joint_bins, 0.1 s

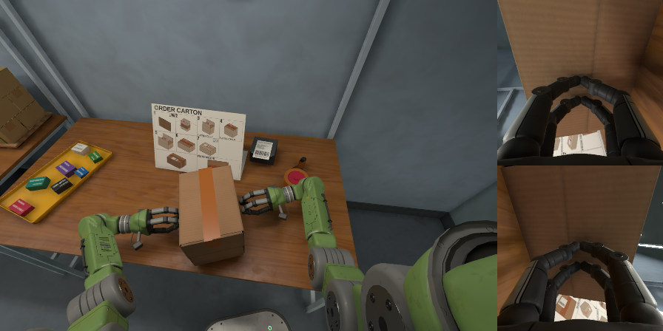R joints 16 9 17 54 126 -133 -54, 486 -66 116, -3 98 -17, -1 17 98, 0, tips 18 -7 146, 18 6 146, -18 7 146, -18 -6 146. L joints 29 10 28 38 133 -149 -50, 479 165 116, 2 -98 -18, -1 18 -98, 0, tips 18 7 145, 18 -6 146, -18 -5 146, -18 8 146. Torso joints 724. Base. Camera 110 -13 806, 63 -12 -77, -18 -98 0

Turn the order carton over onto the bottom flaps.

127 127 128 129 127 130 127 0 128 128 128 128 128 128 128 128 128 128 128 128 127 127 128 129 127 130 127 0 128 128 128 128 128 128 128 128 128 128 128 128 128 128 128 128
